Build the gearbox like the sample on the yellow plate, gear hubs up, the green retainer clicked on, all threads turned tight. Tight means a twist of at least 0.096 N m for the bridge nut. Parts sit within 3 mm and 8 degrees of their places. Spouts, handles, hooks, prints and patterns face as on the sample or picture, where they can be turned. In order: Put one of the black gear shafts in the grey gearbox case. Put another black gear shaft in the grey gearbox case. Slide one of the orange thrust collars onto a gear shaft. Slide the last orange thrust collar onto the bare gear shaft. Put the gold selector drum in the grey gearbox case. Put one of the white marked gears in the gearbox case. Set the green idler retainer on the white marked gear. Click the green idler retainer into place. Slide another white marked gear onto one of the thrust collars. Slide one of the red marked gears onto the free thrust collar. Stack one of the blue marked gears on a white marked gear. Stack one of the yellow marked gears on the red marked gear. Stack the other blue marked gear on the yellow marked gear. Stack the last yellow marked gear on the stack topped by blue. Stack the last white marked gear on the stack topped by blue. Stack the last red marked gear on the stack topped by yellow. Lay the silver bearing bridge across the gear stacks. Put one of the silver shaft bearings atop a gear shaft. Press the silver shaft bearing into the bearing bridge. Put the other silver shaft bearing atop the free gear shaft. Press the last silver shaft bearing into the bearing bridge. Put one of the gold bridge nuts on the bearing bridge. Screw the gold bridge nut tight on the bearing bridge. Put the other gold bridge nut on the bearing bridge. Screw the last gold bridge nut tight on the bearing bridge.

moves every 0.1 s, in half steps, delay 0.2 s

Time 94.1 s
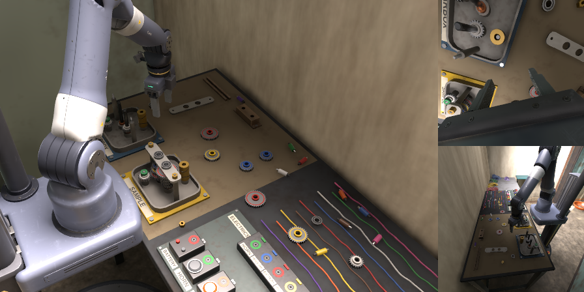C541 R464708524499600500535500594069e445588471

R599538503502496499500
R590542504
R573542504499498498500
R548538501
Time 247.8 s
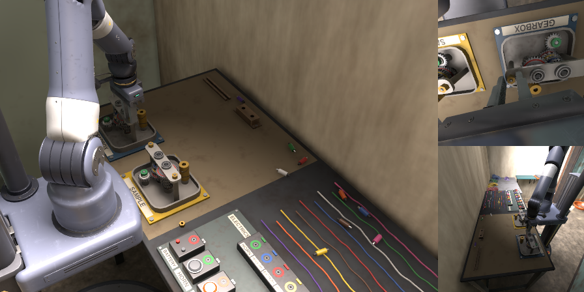C541 R436707511500600500420500561022e430580461

R502500499500392500500
R501498497500392500500
R501498497500392500500
R501500497500392500500
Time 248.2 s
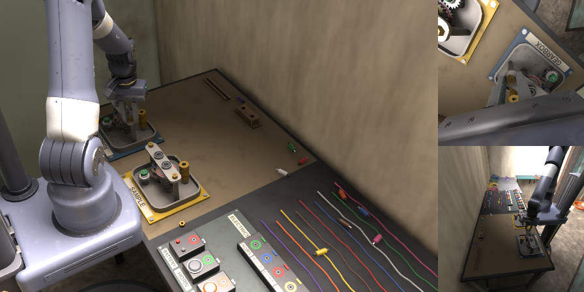C541 R436707511500600499401500486022e430581461

R501500497500392500500
R501498497500394500500
R501498497500392500500
R500498500500394500500
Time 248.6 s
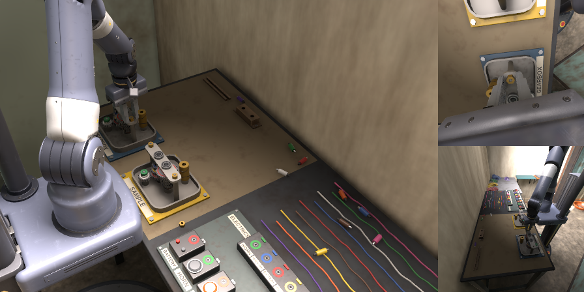C541 R436707511500600499443499418022e430580461

R500500500500394500500
R501500497500394500500
R501498497500400500500
R501498497500438500500
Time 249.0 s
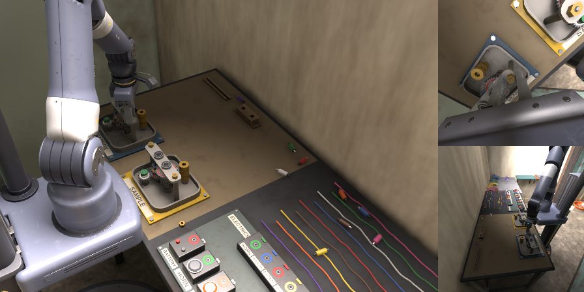C541 R436707511500600499519499402022e430581461

hold
hold
R502500499500500500478
hold
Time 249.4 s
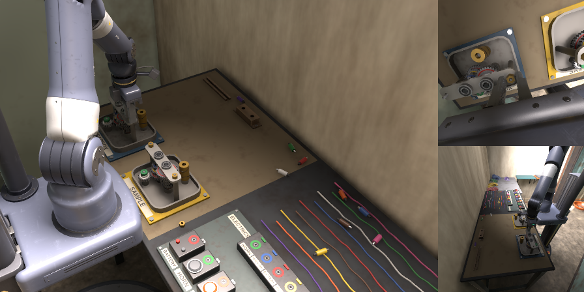C541 R436707511500600499554499416022e430581461

R501498497
hold
R501498497500508500500
R501498497500544500500
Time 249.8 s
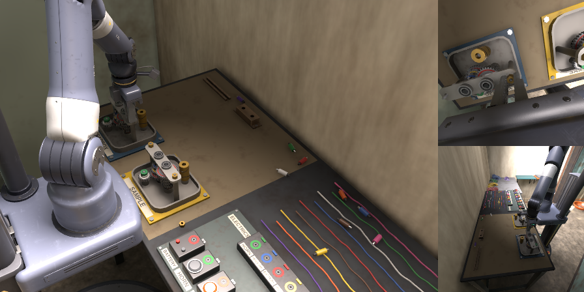C541 R436707511501600499554499416013e430581462

R501498497500584500500
R501498497500604500500
R501498497500608500500
R501498497500608500500
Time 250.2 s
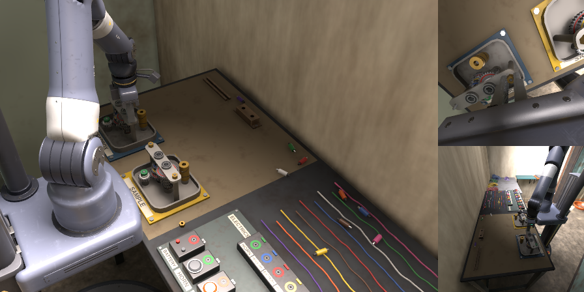C541 R436707511500600499515499401013e430581462

R501498497502606499500
R501498497502606499500
R500498496500608500500
R500498496500608500500
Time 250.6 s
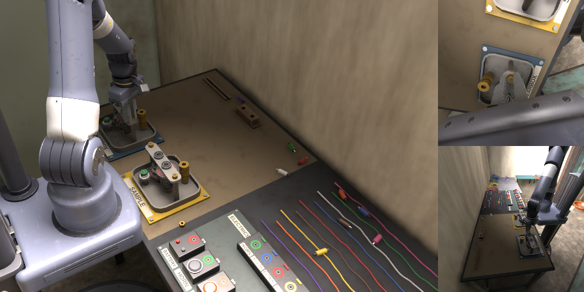C541 R436707511500600499439500421013e430581461

R500498496500608500500
R500498496500606500500
R500498496500608500500
R500498496500608500500
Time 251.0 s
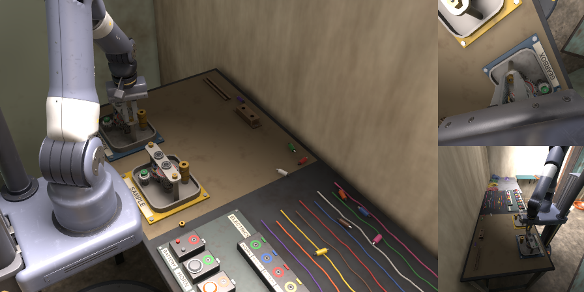C541 R436707511500600499402500480013e430581461

R500498496500606500500
R500498496500606500500
R498498496500606500500
R498498496500608500500
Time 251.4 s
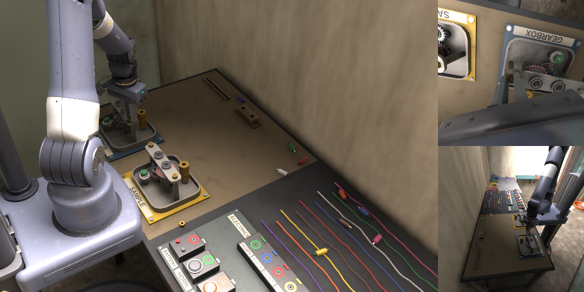C541 R436707511500600499424501565013e430581462

R498498496500610500500
R498498496500606500500
R498498496500606500500
R498498496500608500500
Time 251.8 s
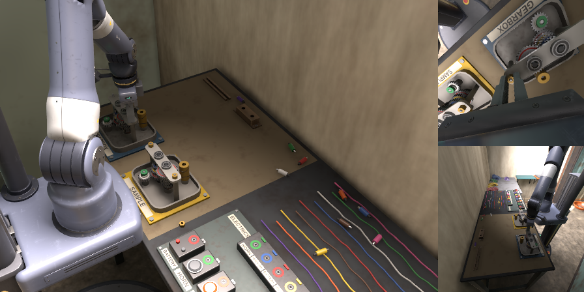C541 R436707511500600499494501600013e430581462

R498498496500608500500
R499498498500608500500
R499498498500606500500
R499498498500606500500
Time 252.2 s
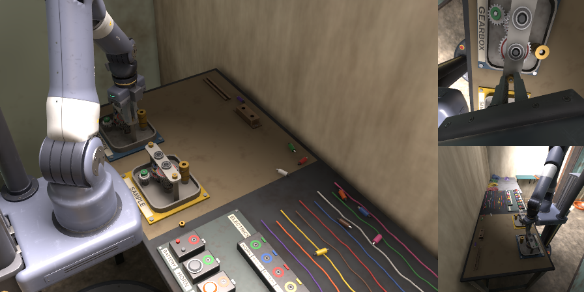C541 R436707511500600499560501580013e430581462

R499498498500602500500
R499498498500562500500
R499498498500522500500
hold
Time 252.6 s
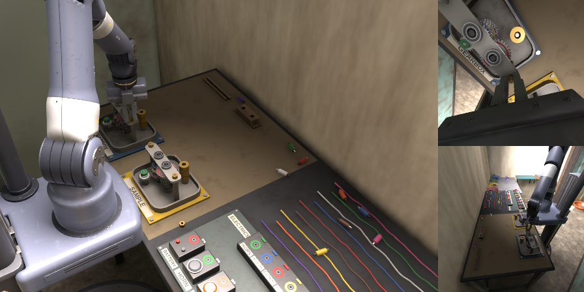C541 R436707511500600499600500508013e430581462

hold
R499498498500498500510
R499498498500498500509
hold
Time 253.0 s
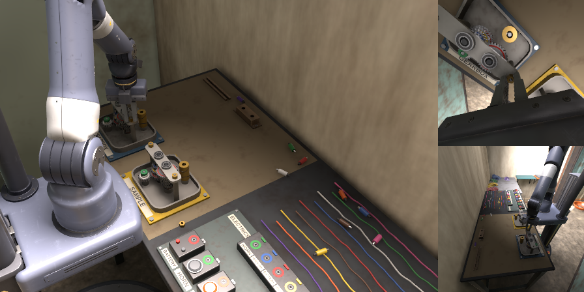C541 R436707511500600499600500504013e430581462

hold
R501498497500492500500
R501498497500456500500
R501500497500416500500
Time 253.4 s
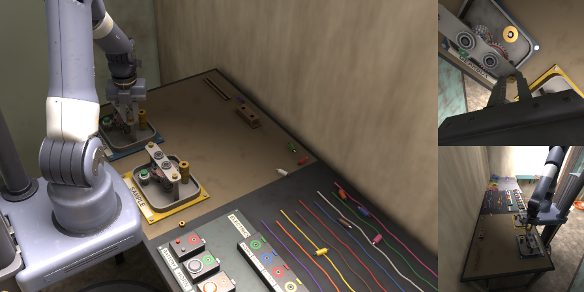C541 R436707511500600499600500506022e430581462

R501500497500396500500
R501500497500394500500
R501498497500392500500
R502498499501394502500
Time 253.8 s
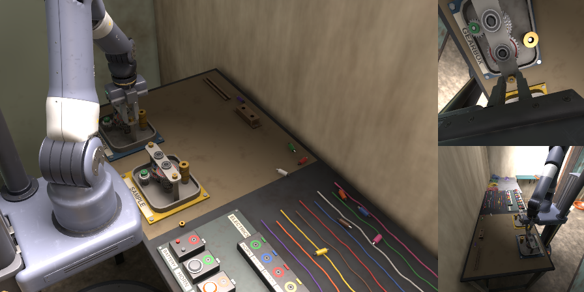C541 R436707511500600499572500570022e430581462

R502498499501392502500
R501500497500394500500
R501500497500394500500
R501500497500392500500
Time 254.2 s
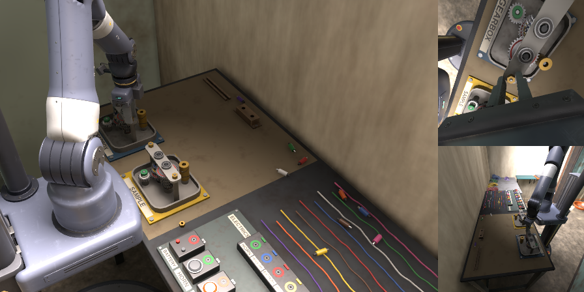C541 R436707511500600499500501600022e430581461

R501498497500392500500
R499498498500394500500
R499498498500392500500
R501500497500392500500
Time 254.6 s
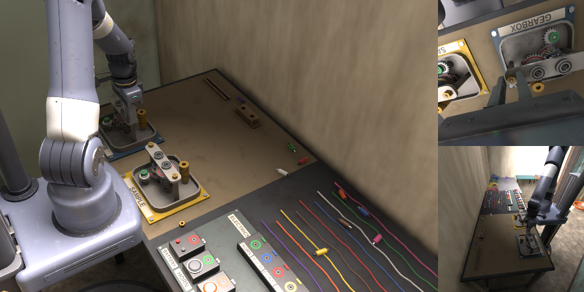C541 R436707511500600499428501569022e430581461

R501500497500392500500
R502498499500392500500
R502498499500394500500
R501498497500392500500
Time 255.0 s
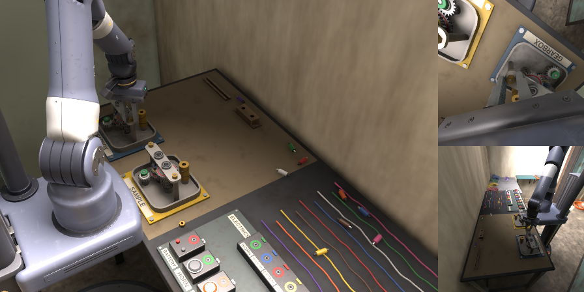C541 R436707511500600499400500496022e430581461

R501500497500392500500
R501500497500392500500
R501500497500392500500
R501498497500394500500
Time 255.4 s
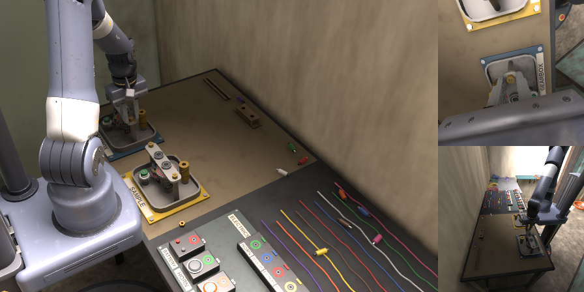C541 R436707511500600499435500424022e430581461

R501498497500392500500
R500498500500394500500
R500500500500394500500
R501500497500402500500
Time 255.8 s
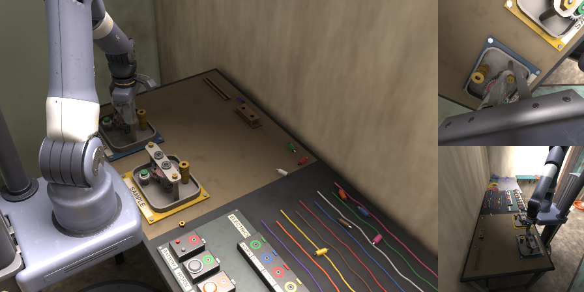C541 R436707511500600499509499400022e430581461

R501498497500438500500
R501498497500478500500
hold
R501500497500500500478
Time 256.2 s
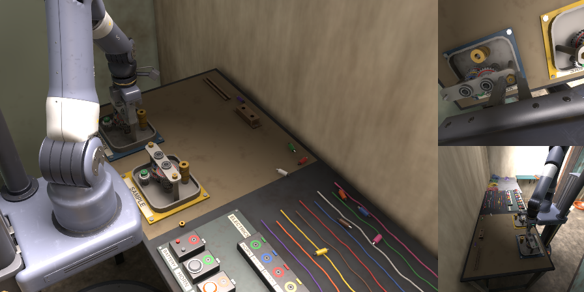C541 R436707511500600499554499416022e430581462

hold
hold
hold
hold
hold
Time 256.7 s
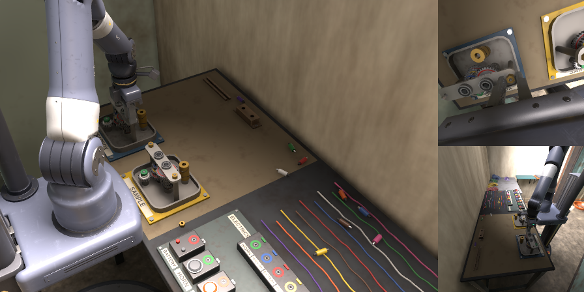C541 R436707511500600499554499416018e430581462

R501498497500508500500
R501498497500544500500
R501498497500582500500
R501498497500598500500
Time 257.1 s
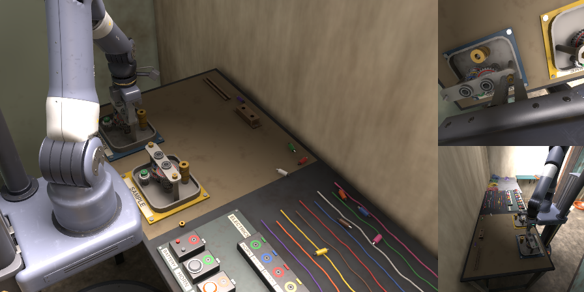C541 R436707511500600499541499409013e430581462

R501498497500600500500
R501498497500602500500
R501498497500602500500
R501498497500604500500
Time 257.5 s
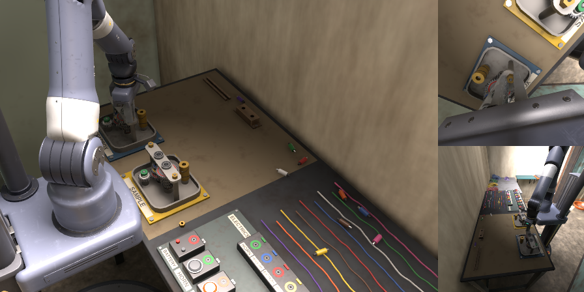C541 R436707511500600499469499405013e430581462

R500498496500604500500
R500498496500602500500
R500498496500602500500
R500498496500602500500
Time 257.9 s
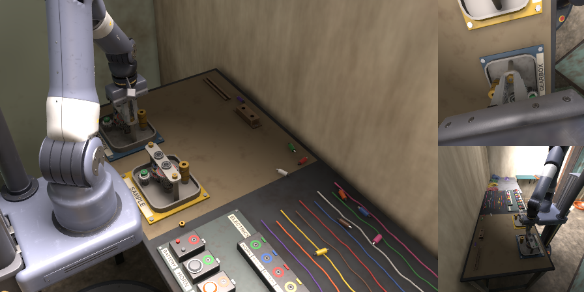C541 R436707512500600499411500454013e430581462

R500498496500602500500
R500498496500602500500
R500498496500602500500
R500498496500604500500
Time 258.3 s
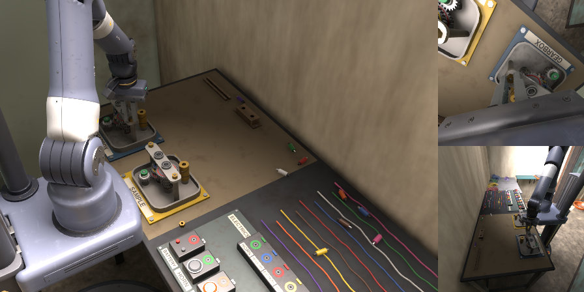C541 R436707512500600500404500529013e430581462

R500498496500602500500
R498498496500604500500
R498498496500604500500
R498498496500604500500
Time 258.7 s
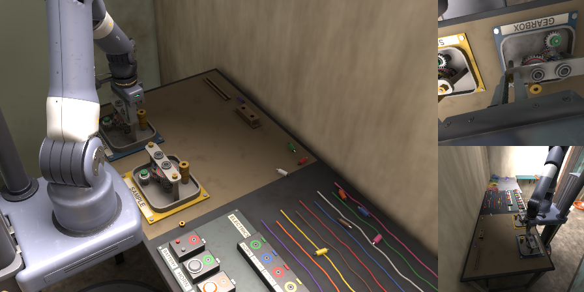C541 R436707511500600500443501582013e430581462

R498498496500602500500
R498498496501602502500
R498498496501598502500
R498498496500562500500
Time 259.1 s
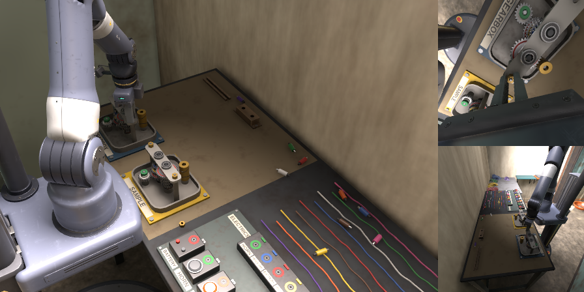C541 R436707511500600499525501597013e430581462

hold
hold
hold
R499498498501502502510
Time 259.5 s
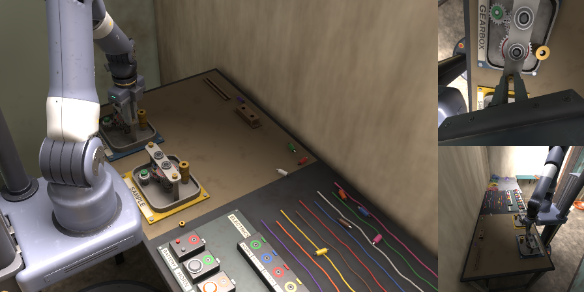C541 R436707511501600499550500587013e430581462

R499498498501502502509
hold
hold
hold
hold
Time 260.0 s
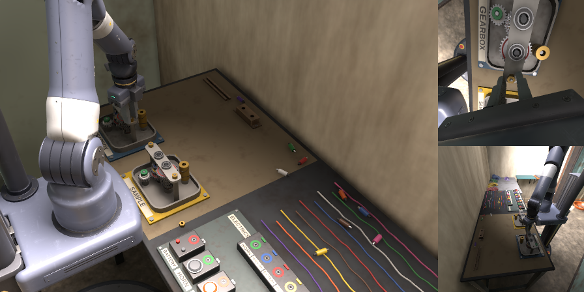C541 R436707511500600499551501586022e430581462

R501486497
R501470497
R504454491
R508444485500498500505
R510456481500494500500
R509478479500488500500
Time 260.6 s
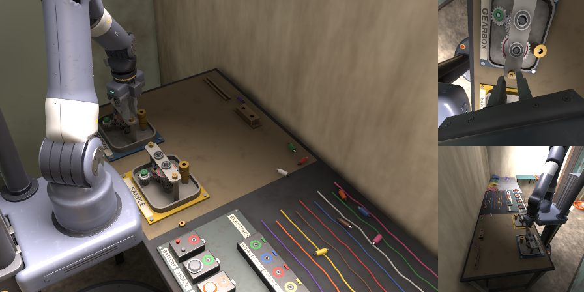C541 R437700510500600500551500586022e429577453

R510490481500476500500
R512496480500468500500
R515500474500464500500
R518500465500464500500
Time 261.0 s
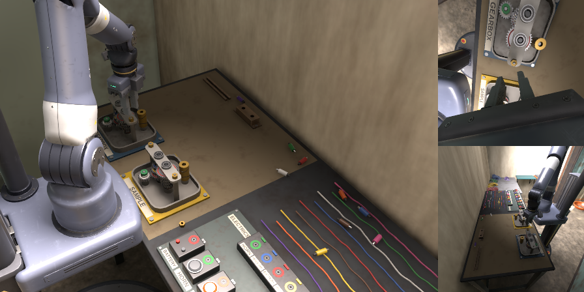C541 R439695506500600500539501592027e429576448

R519502463499464498500
R520502462499464498500
R520502462500462500500
R520500462500464500500
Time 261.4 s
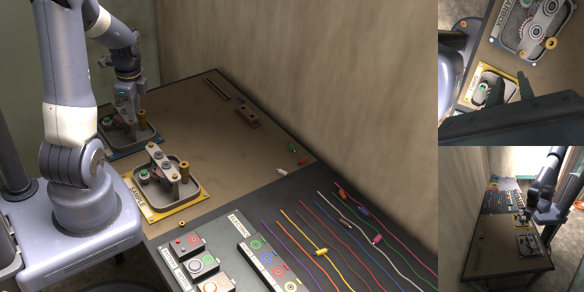C541 R442695499500600499512501599027e430574444

R521500464500464500500
R520502462500462500500
R520502462500464500500
R520502462500464500500
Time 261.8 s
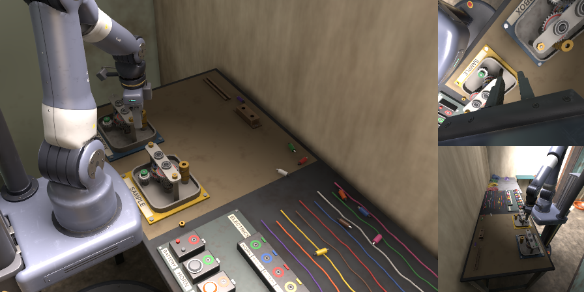C541 R446696492500600500487500599027e430574440

R520502462500464500500
R520502462499462498500
R521502464499462498500
R520502462500464500500
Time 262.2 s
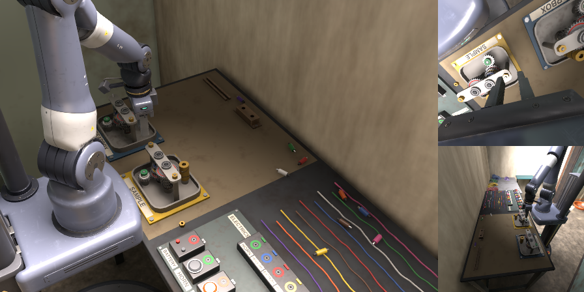C541 R451696484500600500461500592027e430573435

R522502461500464500500
R520502462500464500500
R521502464500464500500
R520502462499462498500
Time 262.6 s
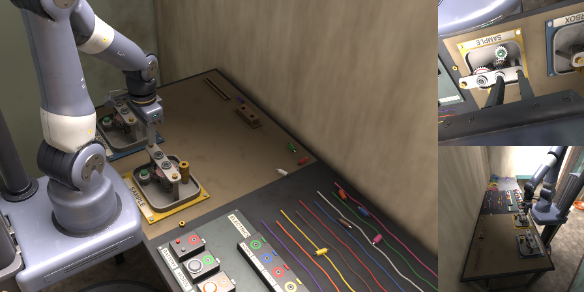C541 R456697475500600500434500575027e429572430

R520502462499462498500
R520502462500464500500
R520502462500464500500
R522502461499462498500
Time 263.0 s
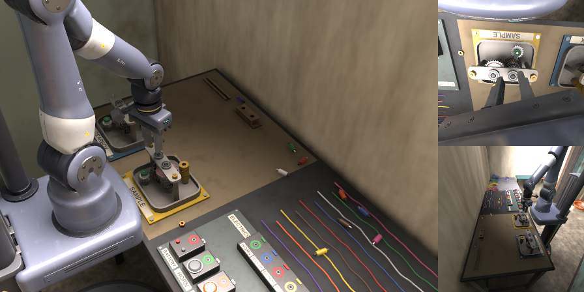C541 R460698468500600500416500554027e428572427

R521502464499462498500
R521502464500464500500
R520502462500464500500
R520502462499462498500
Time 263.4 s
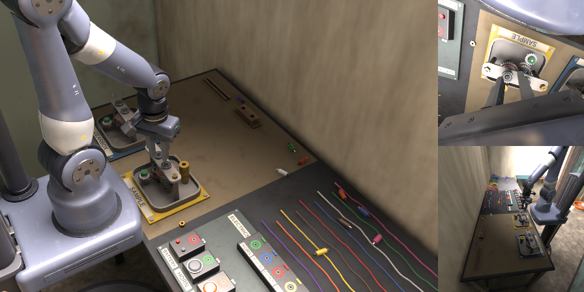C541 R464698460500600500404500529027e427572425

R519502467499462498500
R518504470498464501500
R514504472498464501500
R512504475499464498500
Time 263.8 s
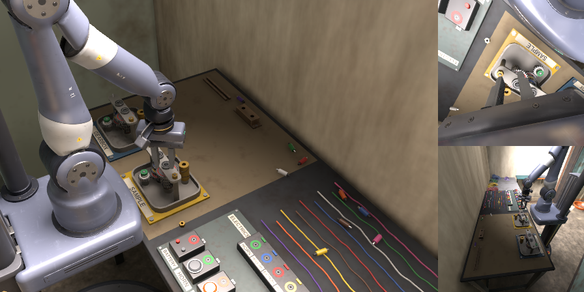C541 R468699452500600500400500502027e427572425

R511504478499464498500
R512506480500464500500
R515512474500472500500
R518518465500480500500
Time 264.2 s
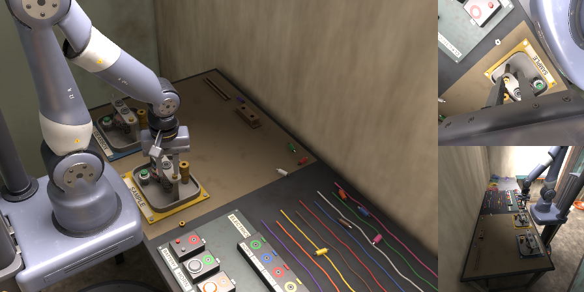C541 R471700447500600500403500474027e429572425

R522534456499478498500
R525546454499474498500
R522552461500470500500
R516556471500470500500
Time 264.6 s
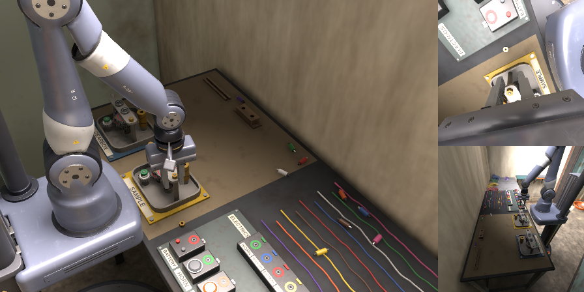C541 R475705440500600500410500457027e439573427

R508562482497482499500
R505564488497494499500
R503552494
R503536496
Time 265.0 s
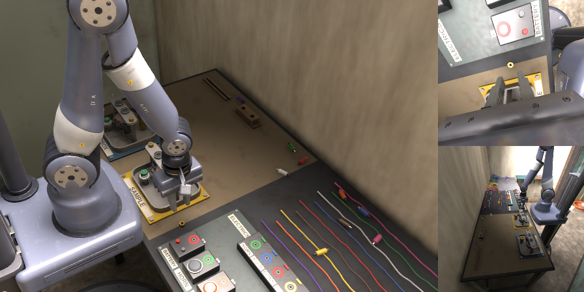C541 R478718434499600500418499443027e460579430

R499516498
R499504498
hold
hold
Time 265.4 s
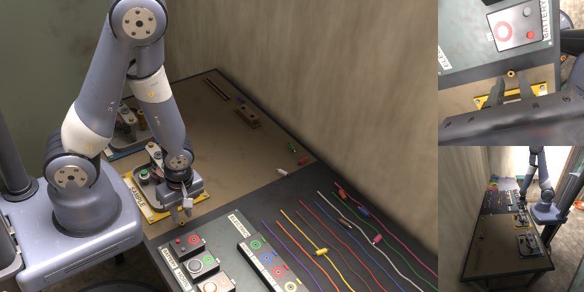C541 R479725434500600500418499443027e467583431

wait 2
R499500503
hold
R500500500
hold
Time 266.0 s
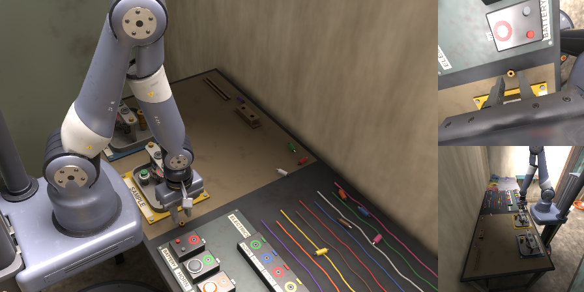C541 R479725434500600499418499443027e467583431

hold
R500516500500498500500
R499530498
R499536498
R498530501
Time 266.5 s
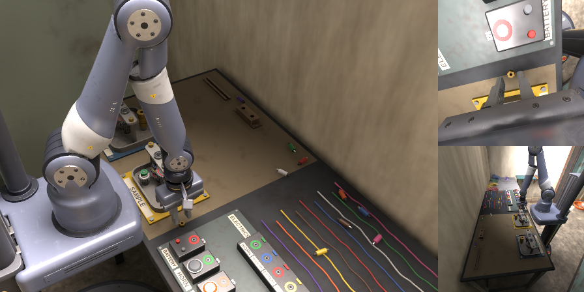C541 R479728434500600499419499442027e472586432

R498518501
hold
R501500497502500499500
R500500500502500499473
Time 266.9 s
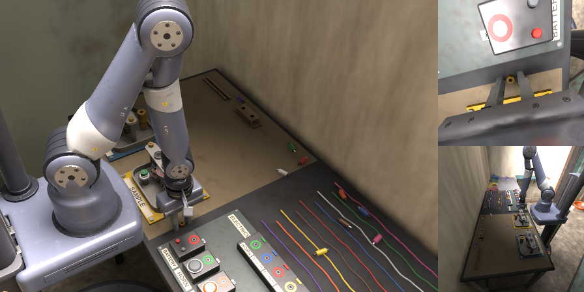C541 R478733434500600499419499442027e478590434

R500500500
hold
hold
hold
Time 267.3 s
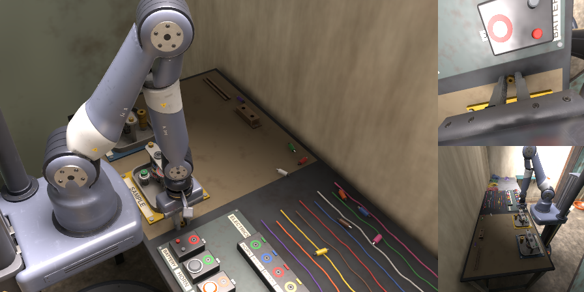C541 R479733434500600500419500442014e478590433

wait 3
R499486498
R500468500
R496442502
R495424507500498500500
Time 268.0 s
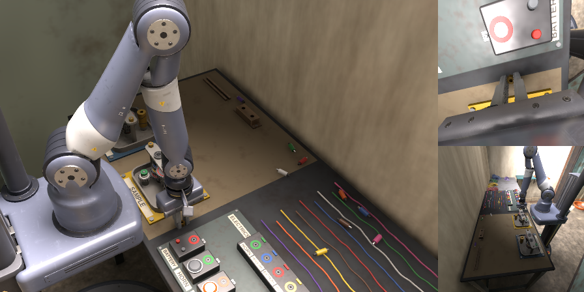C541 R479730434500600500419500442013e473587432

R491424512500494500500
R487432518500488500500
R485434526500484500500
R483432532501482502500
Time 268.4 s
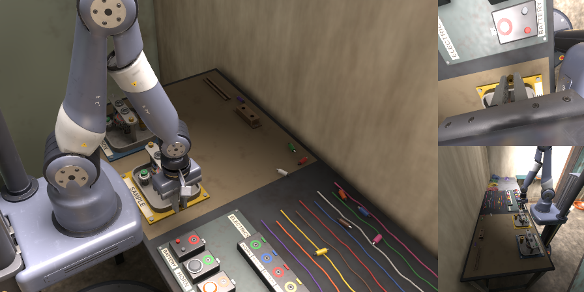C541 R477714436501600500421500438013e450576429

R482446530501486502500
R484464529501490502500
R482482535500492500500
R477492542500492500500
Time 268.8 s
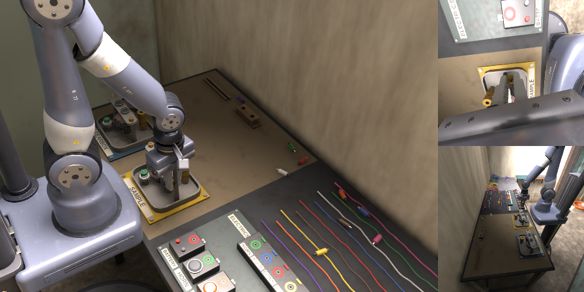C541 R473702443500600500429500430013e432572426

R476498540501488502500
R480500538501480502500
R478500544500470500500
R471498552500464500500
